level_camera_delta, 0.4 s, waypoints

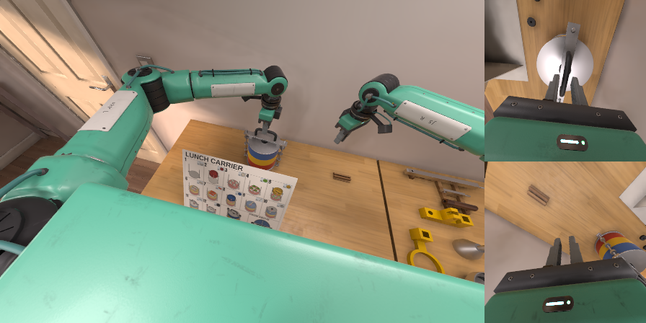R 379 483 412, -1 100 0, -88 -1 -48, 16. L 99 501 488, 0 100 0, 37 0 93, 23. Base. Camera 739, 0 84 54, 100 0 0

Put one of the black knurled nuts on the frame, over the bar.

R364485522501448499500 L394483548500500500500 B500500500
